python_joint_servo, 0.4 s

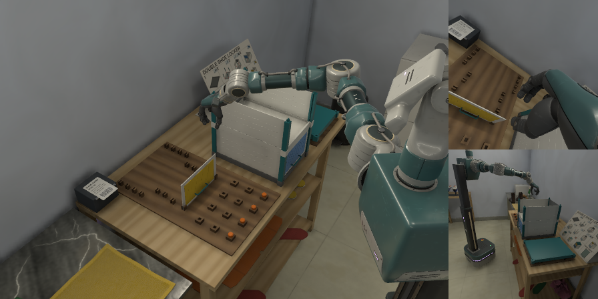R joints 94 98 -105 84 69 -47 37, 426 -661 1116, 1 0 -100, 76 -65 1, 34, tips 15 22 124, 23 71 125, 6 71 125, -10 40 66, -21 38 59. Torso joints 878. Base. Camera 458 558 2010, -5 -77 -64, -100 6 0
arm.servo_j([1.645, 1.706, -1.829, 1.468, 1.196, -0.821, 0.645])
arm.gripper.move(0.034)
arm.move_thumb(0.015, 0.022, 0.124)
arm.move_index(0.023, 0.071, 0.125)
arm.move_middle(0.006, 0.071, 0.125)
arm.move_ring(-0.010, 0.040, 0.066)
arm.move_little(-0.021, 0.038, 0.059)
torso.move(0.878)
base.move(0.000, 0.000, 0.000)

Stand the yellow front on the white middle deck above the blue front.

arm.servo_j([1.506, 1.505, -1.925, 1.339, 1.174, -0.634, 0.814])
arm.move_little(-0.021, 0.039, 0.059)
